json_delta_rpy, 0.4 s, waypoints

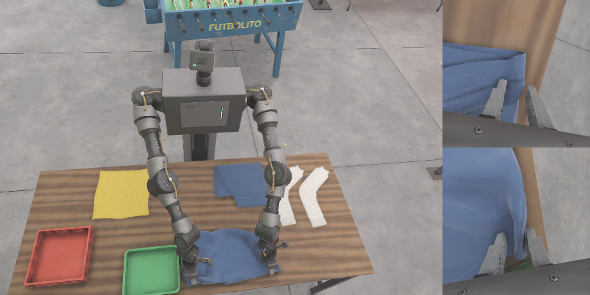R 731 -94 841, 34 9 -94, 94 1 34, 30. L 729 269 839, 34 18 -92, 94 1 34, 30. Base. Camera 978 -104 2239, -56 13 -82, 12 99 8

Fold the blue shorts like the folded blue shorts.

{"right": {"position": {"x": -1.7, "y": -0.2, "z": 7.0}, "rotation": {"roll": 0.0, "pitch": -0.1, "yaw": -0.1}, "grip": 0.30}, "left": {"position": {"x": -1.2, "y": -0.5, "z": 9.1}, "grip": 0.31}, "base": {"forward": 0.1, "left": 0.0, "turn_left": 0.0}}
